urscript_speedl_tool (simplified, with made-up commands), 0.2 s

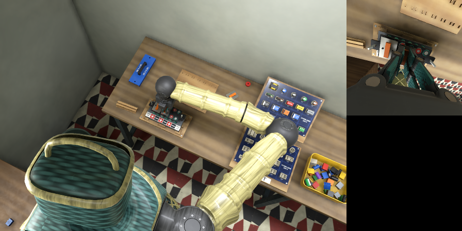R -19 1350 541, 0 100 0, 90 0 -43, 11. Base. Camera 2269, 1 94 35, 100 -1 0

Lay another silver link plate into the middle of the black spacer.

speedl(in_tool([0.000, 0.001, 0.008, 0.00, 0.00, 0.00]), a=5)
rq_move(254)
set_base([0.000, 0.000, 0.00])
